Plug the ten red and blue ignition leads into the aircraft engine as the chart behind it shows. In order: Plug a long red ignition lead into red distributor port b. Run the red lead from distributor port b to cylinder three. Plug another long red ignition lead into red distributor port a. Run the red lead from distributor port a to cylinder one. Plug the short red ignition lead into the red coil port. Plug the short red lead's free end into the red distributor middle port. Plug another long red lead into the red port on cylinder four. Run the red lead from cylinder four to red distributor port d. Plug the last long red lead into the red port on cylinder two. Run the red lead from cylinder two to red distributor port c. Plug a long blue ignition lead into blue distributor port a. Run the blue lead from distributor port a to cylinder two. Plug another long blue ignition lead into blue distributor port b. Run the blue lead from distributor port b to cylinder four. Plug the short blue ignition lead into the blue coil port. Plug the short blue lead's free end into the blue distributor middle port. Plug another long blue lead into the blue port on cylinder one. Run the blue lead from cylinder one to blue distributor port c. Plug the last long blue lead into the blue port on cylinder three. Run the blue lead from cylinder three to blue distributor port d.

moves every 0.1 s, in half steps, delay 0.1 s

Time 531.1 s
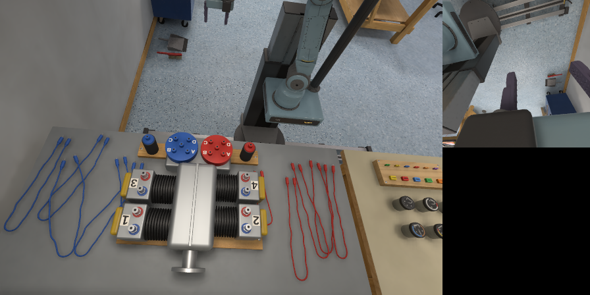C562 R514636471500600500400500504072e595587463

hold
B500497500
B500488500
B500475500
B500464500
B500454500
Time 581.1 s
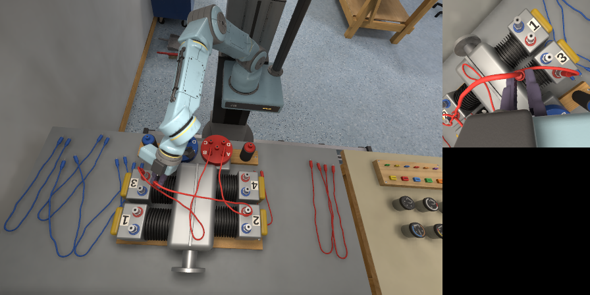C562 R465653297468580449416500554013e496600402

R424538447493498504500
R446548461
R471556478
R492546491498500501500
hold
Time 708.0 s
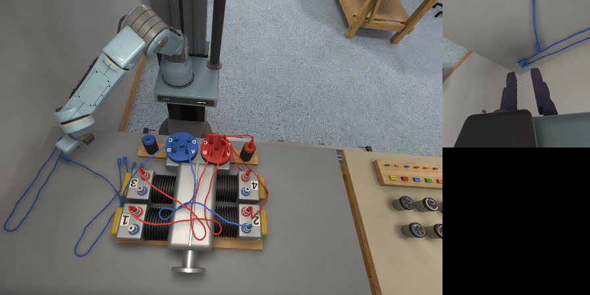C562 R383687349462592513453494412021e456595389

R405564497520488530500
R414566496519488528500
R426566496518490524500
R446568497514494517500
R473566499505496508500
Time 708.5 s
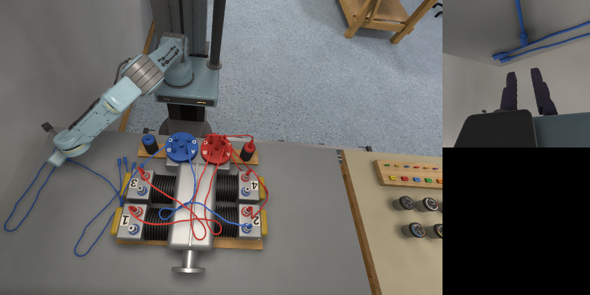C562 R360704349440576524463500407021e451620373

R493548500e499542484
R500522500
R502506499
R500500500
hold
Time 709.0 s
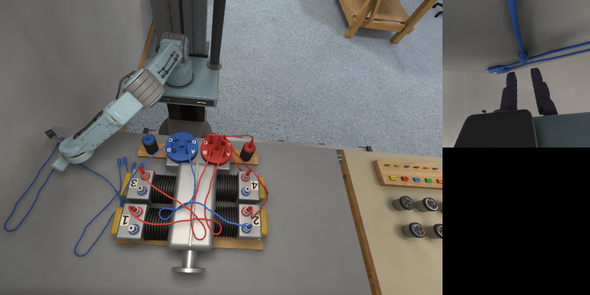C562 R358712348438575524464500407021e450630369

R493506500503502508500
R484514501508506519500
R483524499509508521500
R487526499505506516500
R491524501503502508500
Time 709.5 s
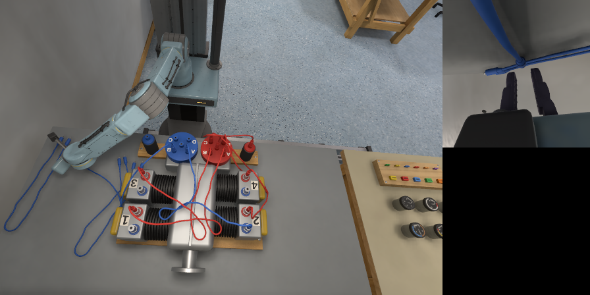C562 R355716348431566530460500408021e452639365

R496524501
R496518501
hold
hold
R500504500500500500479
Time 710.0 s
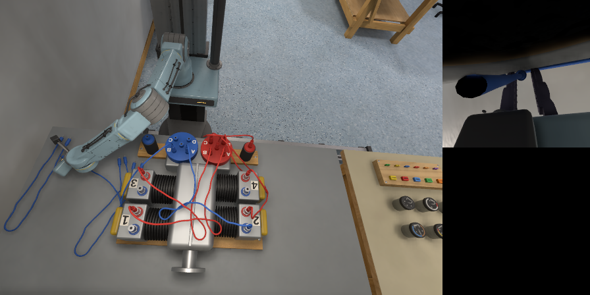C562 R354720348430564531460500409021e452645364

hold
hold
hold
R498494501
R500462500
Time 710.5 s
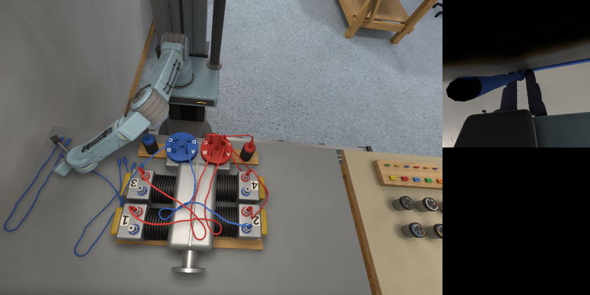C562 R354720348430564531460500409013e452645364

R500424500499500498500
R509406499497500492500
R515406497497500488500
R521402496492500481500e496402538
R527398494491498475500
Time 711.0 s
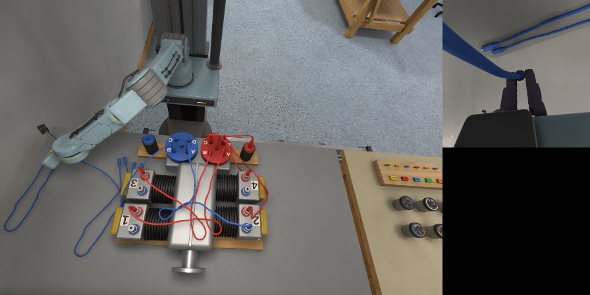C562 R356699348434569529460500408013e452629369

R532398494489498472500
R532402494489500472500
R532402491490500470500
R537400490490498470500
R544402490488498470500e491442551
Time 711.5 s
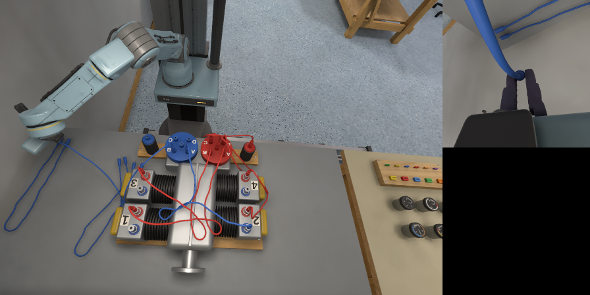C562 R365672346454586521462502408013e448603383

R553408489488498470500
R566416488489498469500
R578424488488500467500
R588436485488500467500
R596450483489498469500
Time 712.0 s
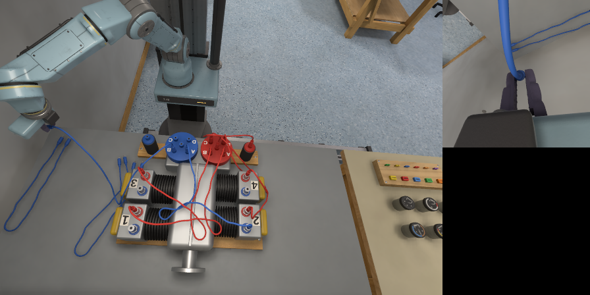C562 R382648343480597509464501407013e447589397

R605462482490498470500
R611472483490498470500
R612484482491498472500e532478524
R611494483491500475500e535482520
R615500482492500477500
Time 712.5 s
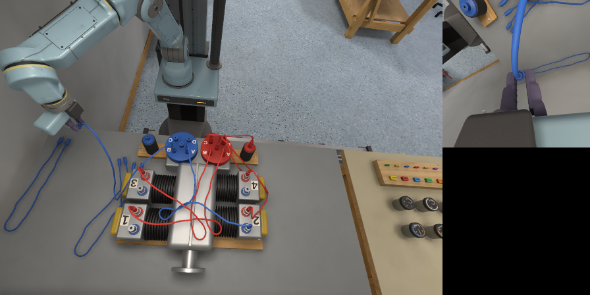C562 R411640339505600500466502406013e453581405

R613500483492498477500
R609500484492498477500
R612500485490498478500
R612500485491500479500
R612500482491500479500e531492511
